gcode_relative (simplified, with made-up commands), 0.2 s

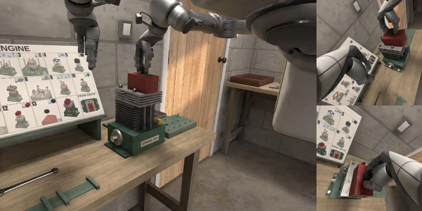R 614 -26 323, 0 1 -100, 95 -32 0, 29, tips 15 28 134, 26 72 136, 7 73 135, -11 47 60. L 595 195 350, 0 -1 -100, -82 58 0, 11, tips 15 -31 134, 17 -70 136, 7 -47 80, -11 -44 71. Base. Camera 42 512 422, 64 -71 -29, -73 -68 6

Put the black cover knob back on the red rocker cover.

T1 G91 G1 X0.0 Y0.3 Z-0.4 A0.2 B-0.2 C12.2 S29.9
T1 M100 (thumb) 0.0 -4.2 1.0
T1 M100 (index) 0.9 3.9 1.0
T1 M100 (middle) 0.0 2.9 0.9
T2 G91 G1 X-0.1 Y0.3 Z0.0 A0.0 B0.0 C0.0 S11.7
